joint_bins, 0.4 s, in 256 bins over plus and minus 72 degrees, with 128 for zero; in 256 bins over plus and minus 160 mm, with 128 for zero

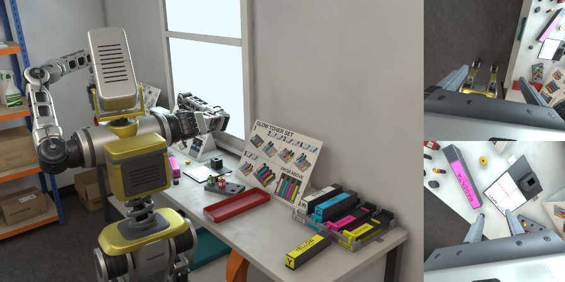R joints 63 54 -51 67 -111 99 -152, 508 -442 192, 0 0 -100, -37 -93 0, 47. L joints 130 1 -98 69 -50 98 -112, 400 -50 471, 0 0 -100, 0 -100 0, 110. Torso joints 463. Base. Camera -1208 338 901, 83 -44 -36, -49 -87 -6

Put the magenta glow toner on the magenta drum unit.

128 128 128 128 128 128 128 108 128 128 128 128 128 128 128 255 128 147 128 135
